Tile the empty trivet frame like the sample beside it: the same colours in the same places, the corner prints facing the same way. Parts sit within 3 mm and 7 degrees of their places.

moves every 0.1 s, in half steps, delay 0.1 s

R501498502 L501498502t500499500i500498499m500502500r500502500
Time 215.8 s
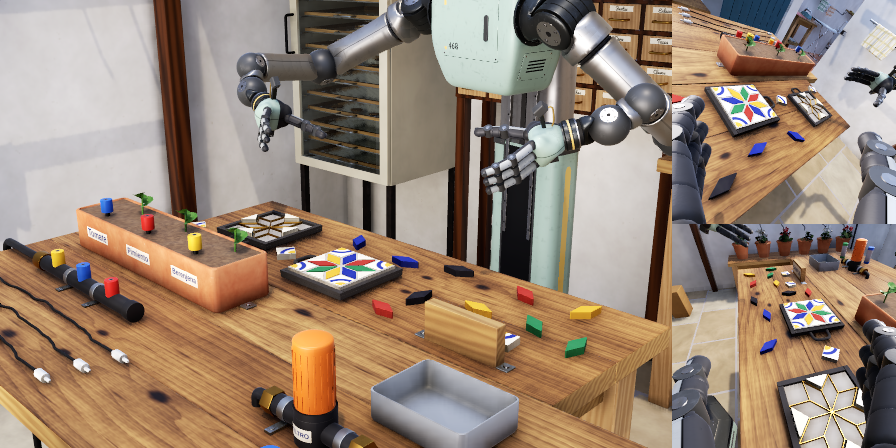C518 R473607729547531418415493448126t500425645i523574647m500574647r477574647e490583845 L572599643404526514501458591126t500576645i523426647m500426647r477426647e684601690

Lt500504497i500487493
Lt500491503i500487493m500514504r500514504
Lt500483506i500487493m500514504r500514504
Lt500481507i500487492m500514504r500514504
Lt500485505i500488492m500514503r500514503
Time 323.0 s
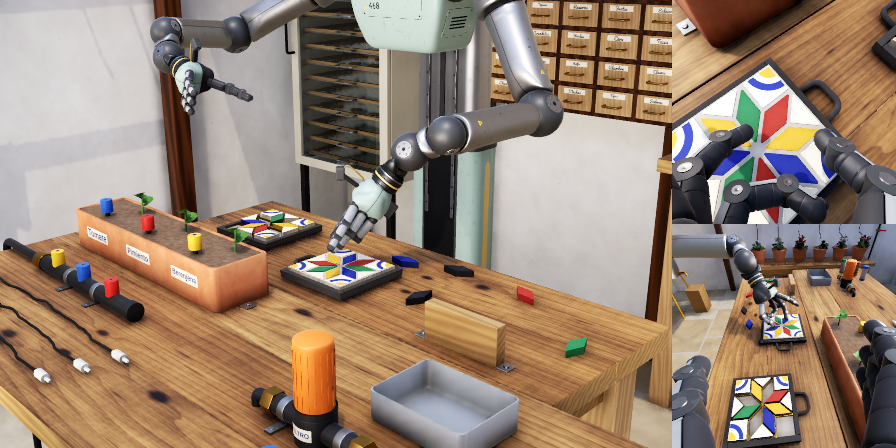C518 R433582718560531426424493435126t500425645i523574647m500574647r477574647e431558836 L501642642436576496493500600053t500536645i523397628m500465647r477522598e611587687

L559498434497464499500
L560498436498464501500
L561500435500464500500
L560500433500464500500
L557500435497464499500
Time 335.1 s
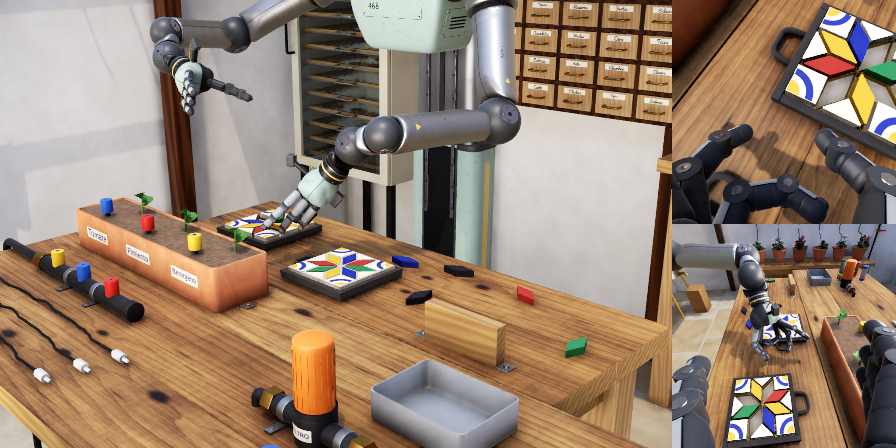C518 R432582719560531426424493435126t500425645i523574647m500574647r477574647e431558836 L477642673439577520532501595054t500536645i523397628m500465647r477522598e593591686

L578498429500474500500
L577496430500474500500
L579498426500472500500
L579498426500472500500
L578498429500472500500
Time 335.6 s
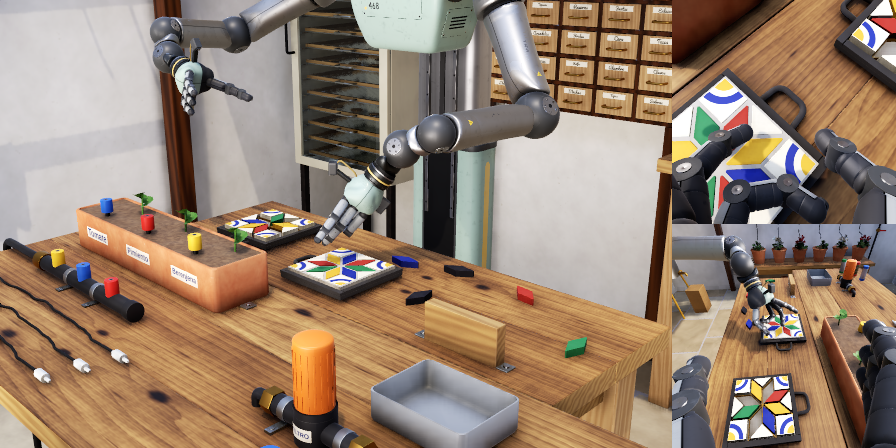C518 R433582718560531426424493435126t500425645i523574647m500574647r477574647e431558836 L499642652436577504507500600054t500536645i523397628m500465647r477522598e611588687

L579498426500470500500
L578500429500472500500
L579500426498472501500
L577498427498472501500
L577498427499472498500
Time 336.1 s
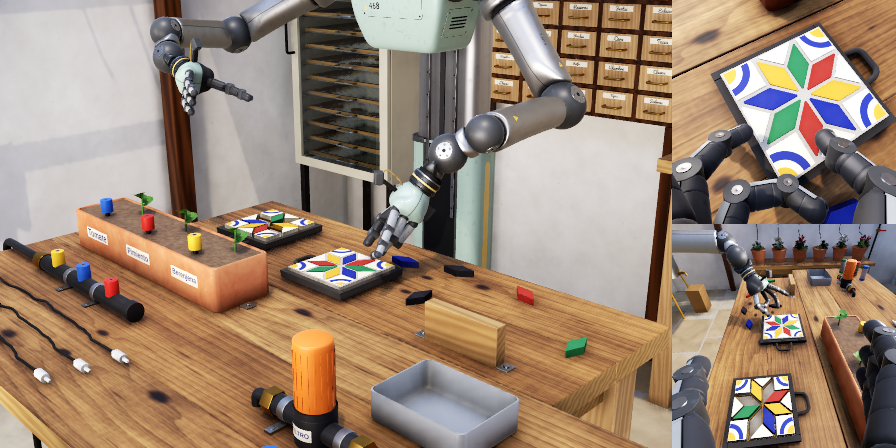C518 R433582718560531426424493435126t500425645i523574647m500574647r477574647e431558836 L520642631437576487480500598054t500536645i523397628m500465647r477522598e624584690

L577498427499472498500
L577500430500472500500
L578500429500470500500
L576498428500472500500
L576498428499472498500e512486492
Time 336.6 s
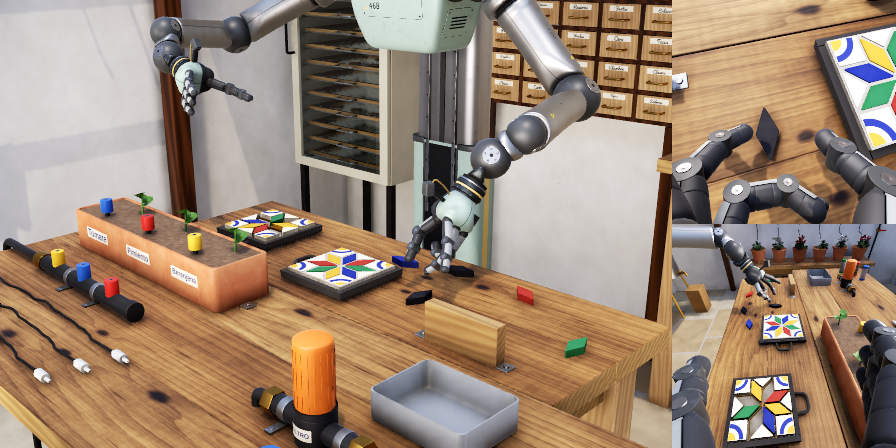C518 R433582718560532426424493435126t500425645i523574647m500574647r477574647e431558836 L542642611443577471454500589054t500536645i523397628m500465647r477522598e629580691

L577500427497472499500e511486490
L577500427497472499500
L576500428500472500500
L576498428500472500500
L576500428499470498500
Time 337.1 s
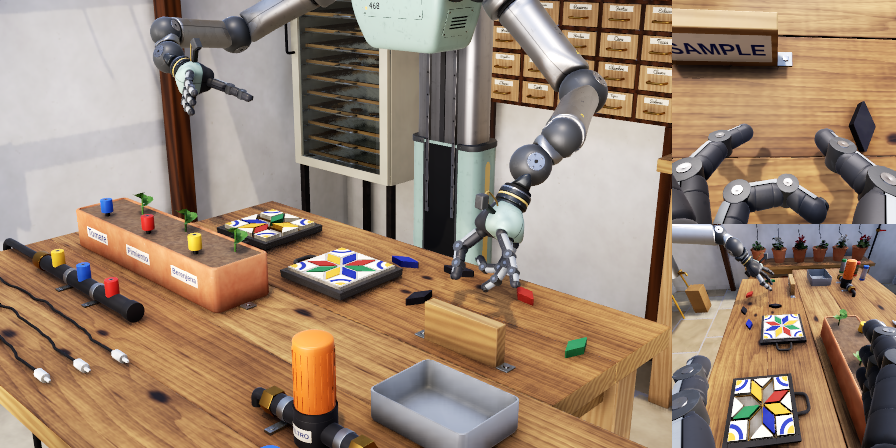C518 R433582718560532426424493435126t500425645i523574647m500574647r477574647e431558836 L563642589452577457433499574054t500536645i523397628m500465647r477522598e631577687

L576500428499472498500
L574500429499472498500
L576502428497470499500
L575504431498472501500e481480463
L573508432500474500500
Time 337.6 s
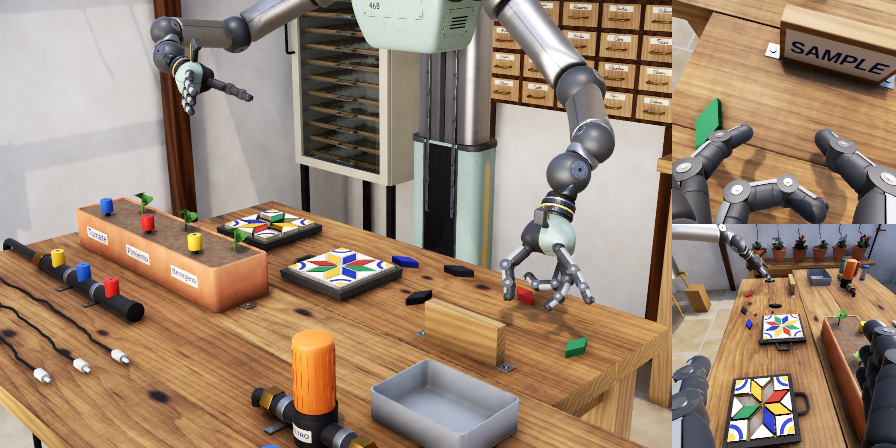C518 R433582718560532426424493435126t500425645i523574647m500574647r477574647e431558836 L584644569466576445415500553054t500536645i523397628m500465647r477522598e626574679

L565512438499476498500
L542520463499484498500
L520520483499492498500
L507510496499496498500
hold
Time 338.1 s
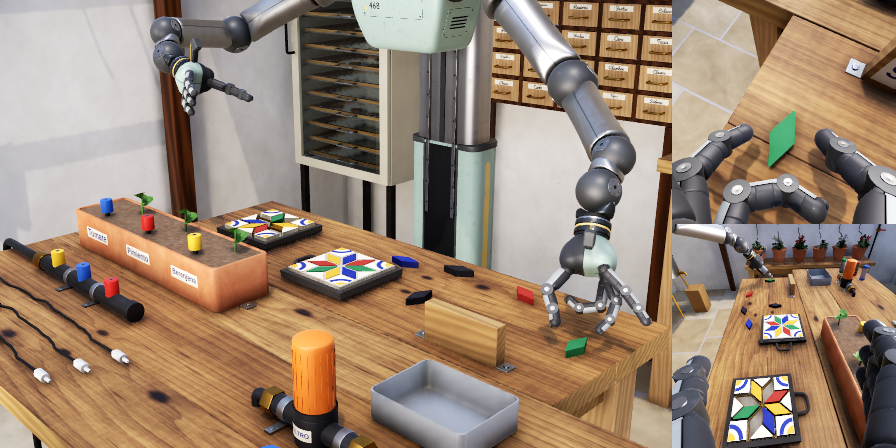C518 R433582718560532426424493435126t500425645i523574647m500574647r477574647e431558836 L597649556475577441408500539054t500536645i523397628m500465647r477522598e620570672

hold
hold
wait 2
L497498504
L496498506
L498496505
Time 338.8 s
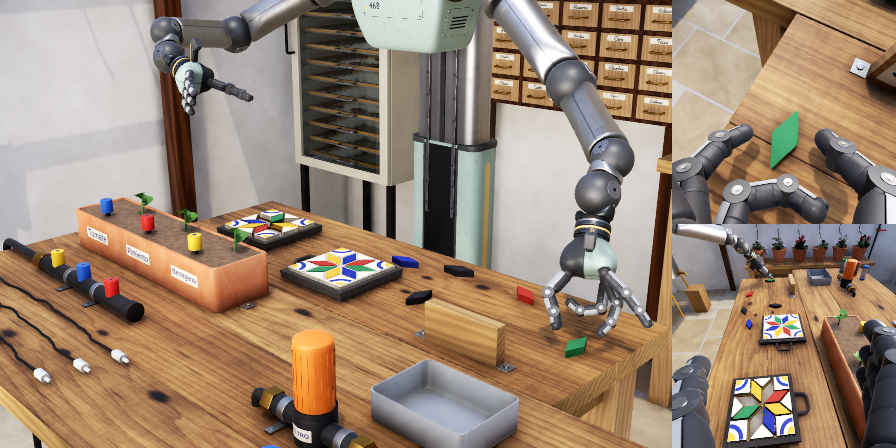C518 R433582718560532426424493435126t500425645i523574647m500574647r477574647e431558836 L596649557475577441408500539054t500536645i523397628m500465647r477522598e620571672

hold
hold
hold
Lt500491500m500509500
hold
hold
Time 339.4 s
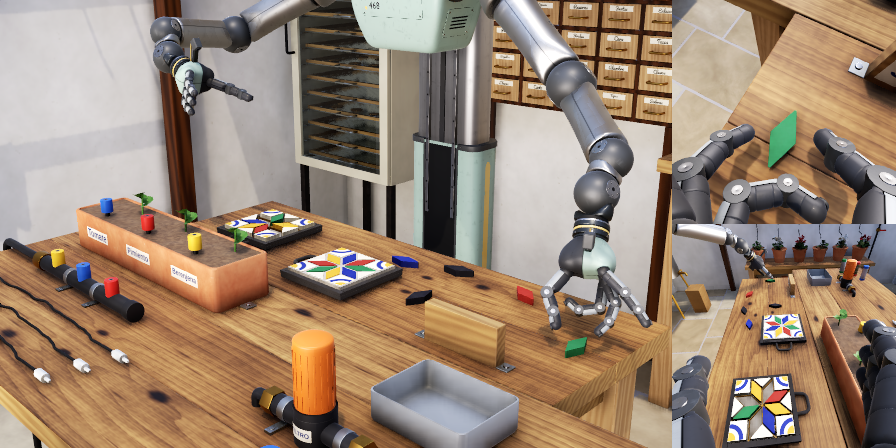C518 R433582718560532426424493435126t500425645i523574647m500574647r477574647e431558836 L596649557475577441408500539043t500532645i523397628m500471647r477522598e620571672

Lt500496500m500503500
hold
hold
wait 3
L500508504
L500520504
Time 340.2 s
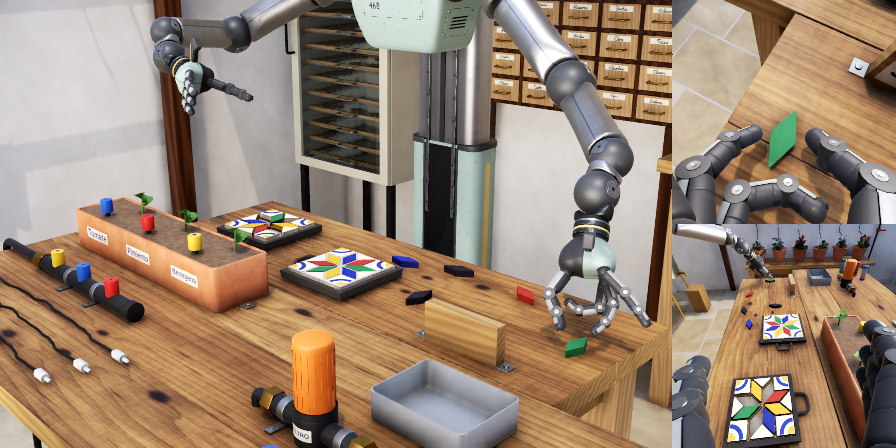C518 R433582718560532426424493435126t500425645i523574647m500574647r477574647e431558836 L596649557475577441408500539037t500528645i523397628m500474647r477522598e619571672

L499522503
L501520502
L501516502
L500512504
hold
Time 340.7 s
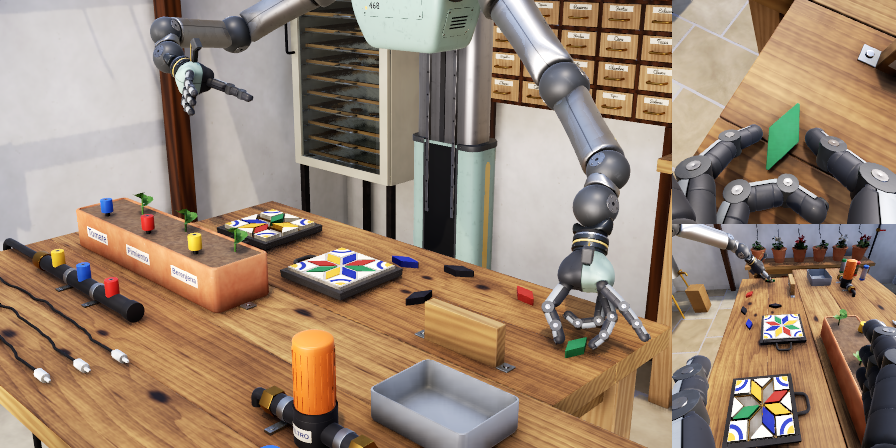C518 R433582718560532426424493435126t500425645i523574647m500574647r477574647e431558836 L596656557475577441408500539037t500528645i523397628m500474647r477522598e615571670

hold
hold
L501498502501500502500
hold
Lt500492500m500508500
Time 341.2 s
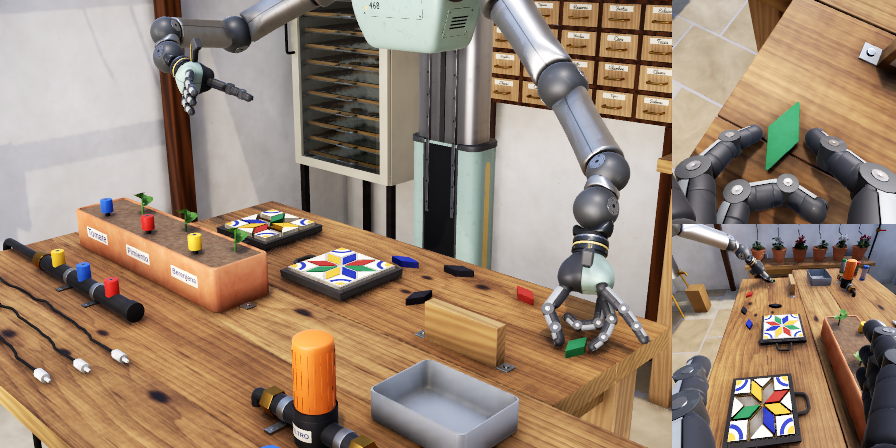C518 R433582718560532426424493435126t500425645i523574647m500574647r477574647e431558836 L596656557474577441408499539037t500528645i523397628m500474647r477522598e615571669

hold
Lm500507500
Lt500496500
Lt500495500m500505499
Lt500493500m500508499
Lt500492499m500510498
Lt500491498m500512497
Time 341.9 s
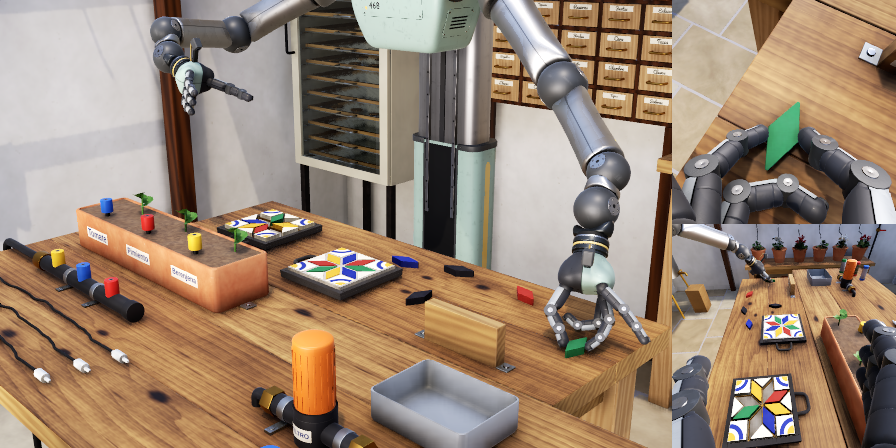C518 R433582718560532426424493435126t500425645i523574647m500574647r477574647e431558836 L596656557474577441408499539023t500520646i523397628m500480648r477522598e615571669

Lt500491497m500513496
Lt500491496
hold
hold
hold
L498478505
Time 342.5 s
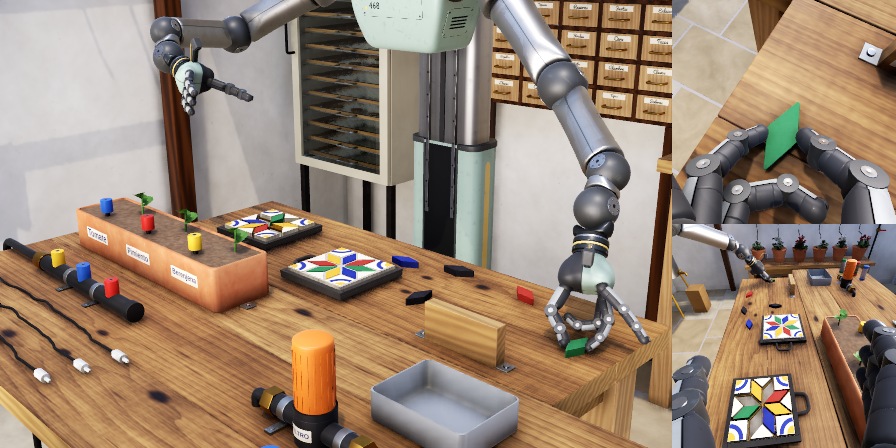C518 R433582718560532426424493435126t500425645i523574647m500574647r477574647e431558836 L596656557474577441408499539022t500519645i523397628m500479648r477522598e615571669

L491460513500504500500
L470452538498514501500
L447456563498524501500
L433468576500528500500
L426478580500530500500e534508536
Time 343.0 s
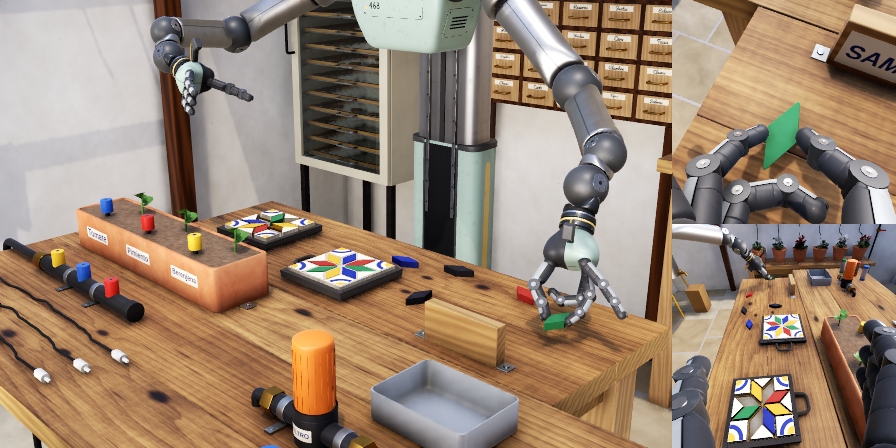C518 R433582718560532426424493435126t500425645i523574647m500574647r477574647e431558836 L584645571465577446416500555022t500519645i523397628m500479648r477522598e627575681

L426486580500532500500
L424490581501534502500
L427492582501532502500
L429492581501532502500
L427494582501534502500
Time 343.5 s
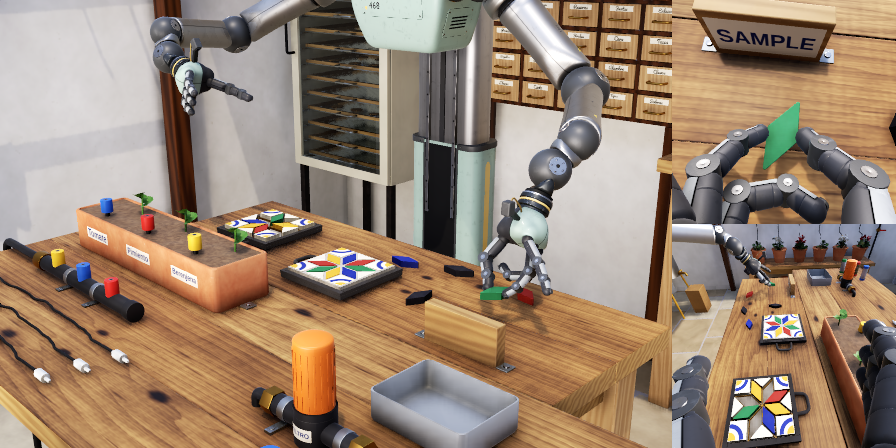C518 R433582718560532426424493435126t500425645i523574647m500574647r477574647e431558835 L565643591452577458434500575022t500519645i523397628m500479648r477522598e632577689

L426496580500532500500
L426496580500532500500e500504504
L426494580501532502500e497502499
L428494579501532502500e492504497
L428496579500532500500
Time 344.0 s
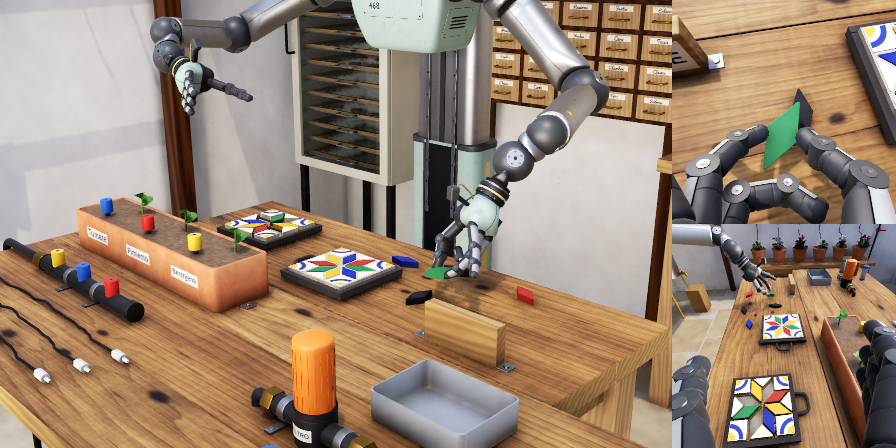C518 R433582718560532426424493435126t500425645i523574647m500574647r477574647e431558835 L544642613441577474460500592022t500519645i523397628m500479648r477522598e632578691

L426496580500532500500
L426498580501532502500
L428498579501532502500
L428496579500532500500
L428496579502532499500
